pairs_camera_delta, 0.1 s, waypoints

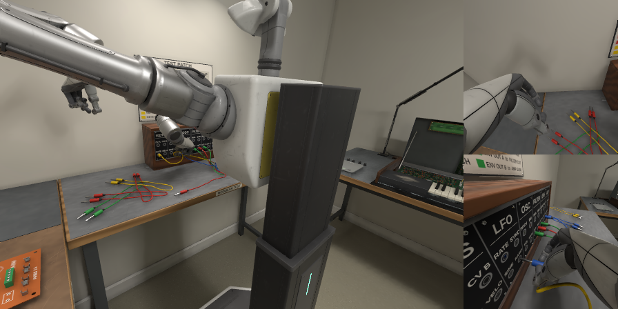R -272 0 1117, -39 66 64, 76 -17 63, 0, tips 18 39 122, 19 61 123, 7 49 68, -12 46 60. L -480 -142 707, 4 84 53, 93 16 -33, 5, tips 17 -35 122, 19 -66 123, 7 -47 80, -11 -43 71. Base. Camera 451, 6 -95 -32

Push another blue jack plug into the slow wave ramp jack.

R: position x=-2 y=-1 z=+2 rotation rx=-2.6 ry=+2.4 rz=-1.6 thumb thumb_x=+3 thumb_y=+27 thumb_z=-13 index index_x=+5 index_y=-24 index_z=-17 middle middle_x=+0 middle_y=-1 middle_z=+1 ring ring_x=+0 ring_y=+0 ring_z=+0 | L: position x=+0 y=+0 z=+0 rotation rx=+0.5 ry=-0.5 rz=+0.0 grip=-1 thumb thumb_x=+0 thumb_y=-1 thumb_z=+0 index index_x=+0 index_y=+1 index_z=+0 middle middle_x=+0 middle_y=+0 middle_z=+0 ring ring_x=+0 ring_y=+0 ring_z=+0 | base forward=+0 left=+0 turn_left=+0.0
